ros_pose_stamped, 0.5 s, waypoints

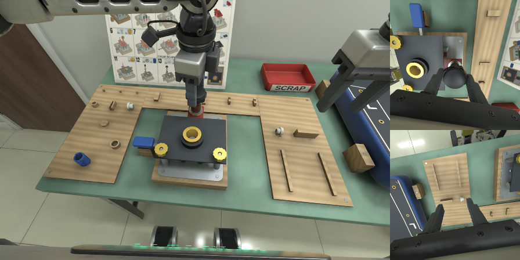R 338 -259 200, 0 0 -100, 0 100 0, 50. L 423 9 142, 0 0 -100, 96 -28 0, 49. Base. Head 2 55. Camera 112 2 431, 57 2 -82, 3 -100 0
right_pose: {position: {x: 0.3379, y: -0.2590, z: 0.2003}, orientation: {x: 0.000, y: 1.000, z: 0.000, w: 0.001}}
right_gripper: {position: 0.0503}
left_pose: {position: {x: 0.4229, y: 0.0088, z: 0.1424}, orientation: {x: 0.799, y: 0.601, z: 0.000, w: 0.003}}
left_gripper: {position: 0.0494}
base: {forward: 0.0000, left: 0.0000, turn_left: 0.000}
head: {pan: 0.028, tilt: 0.960}

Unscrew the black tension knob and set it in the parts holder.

right_pose: {position: {x: 0.3381, y: -0.2593, z: 0.2000}, orientation: {x: 0.000, y: 1.000, z: 0.000, w: 0.000}}
left_pose: {position: {x: 0.4231, y: 0.0084, z: 0.1422}, orientation: {x: 0.359, y: 0.933, z: -0.001, w: -0.001}}
left_gripper: {position: 0.0399}
base: {forward: -0.0006, left: -0.0001, turn_left: 0.000}
head: {pan: 0.030, tilt: 0.958}
